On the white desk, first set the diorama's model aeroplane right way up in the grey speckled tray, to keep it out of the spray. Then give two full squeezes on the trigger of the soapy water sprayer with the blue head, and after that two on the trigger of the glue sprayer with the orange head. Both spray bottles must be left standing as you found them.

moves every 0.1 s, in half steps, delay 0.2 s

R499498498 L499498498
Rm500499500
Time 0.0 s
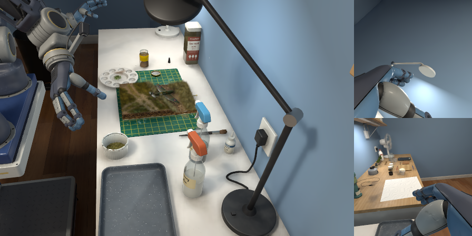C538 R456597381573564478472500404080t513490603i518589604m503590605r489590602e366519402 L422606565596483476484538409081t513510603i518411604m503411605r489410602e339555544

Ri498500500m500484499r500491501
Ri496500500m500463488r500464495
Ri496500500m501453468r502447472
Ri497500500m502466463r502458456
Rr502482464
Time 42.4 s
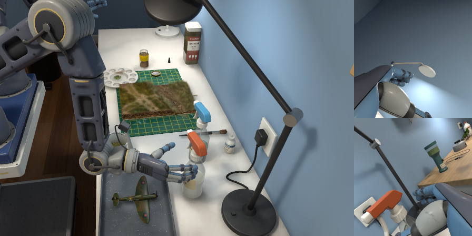C538 R504637383584512553553500415080t513490603i518590604m503590605r490590602e440556398 L422606565596483476484538409081t513510603i518411604m503411605r489410602e339555543

R471488478
R493496495
hold
hold
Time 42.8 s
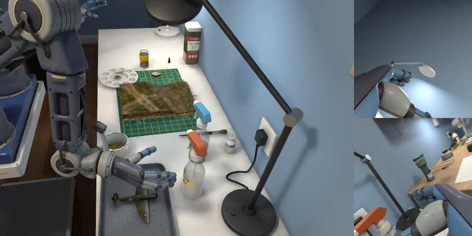C538 R495633376586512549550500413080t513490603i518590604m503590605r490590602e437552395 L422606565596483476484538409081t513510603i518411604m503411605r489410602e339554543

hold
hold
hold
hold
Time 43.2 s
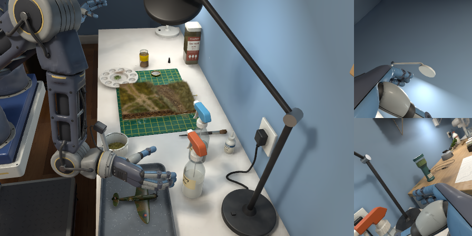C538 R495633375586512549550500413080t513490603i518590604m503590605r490590602e437552395 L422606565596483476484538409081t513510603i518411604m503411605r489410602e339554543

hold
hold
hold
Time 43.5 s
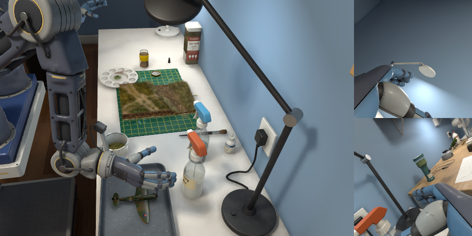C538 R495633375586512549550500413080t513490603i518590604m503590605r490590602e437552395 L422606565596483476484538409081t513510603i518411604m503411605r489410602e339554543

hold
hold
hold
hold
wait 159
done
